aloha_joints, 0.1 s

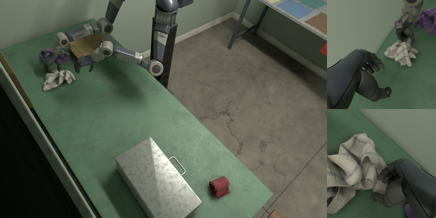R joints -4 42 10 45 -4 -49 -4, 682 -197 815, 0 0 -100, 100 0 0, 32, tips 15 23 124, 21 70 126, 4 70 125, -13 71 122, -28 73 110. L joints 31 40 -61 93 35 -61 3, 562 45 961, 17 -12 -98, -81 55 -21, 50, tips 15 -14 124, 21 -79 125, 4 -79 125, -13 -80 121, -28 -82 109. Torso joints 637. Base. Camera 937 1108 2041, -43 -40 -80, -77 63 10
[0.545, 0.698, -1.059, 1.617, 0.604, -1.072, 0.049, 0.52, 0.015, -0.014, 0.124, 0.021, -0.079, 0.125, 0.004, -0.079, 0.125, -0.013, -0.080, 0.121, -0.028, -0.082, 0.109, -0.067, 0.733, 0.170, 0.786, -0.069, -0.863, -0.073, 0.33, 0.015, 0.023, 0.124, 0.021, 0.070, 0.126, 0.004, 0.070, 0.125, -0.013, 0.071, 0.122, -0.028, 0.073, 0.110, 0.637, 0.000, 0.000, 0.000]

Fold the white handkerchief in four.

[0.546, 0.698, -1.059, 1.620, 0.603, -1.074, 0.050, 0.52, 0.015, -0.014, 0.124, 0.021, -0.079, 0.125, 0.004, -0.079, 0.125, -0.013, -0.079, 0.121, -0.028, -0.081, 0.109, -0.064, 0.762, 0.168, 0.753, -0.085, -0.896, -0.057, 0.33, 0.016, 0.024, 0.124, 0.021, 0.071, 0.126, 0.004, 0.071, 0.126, -0.013, 0.071, 0.122, -0.028, 0.073, 0.110, 0.637, 0.000, 0.000, 0.000]
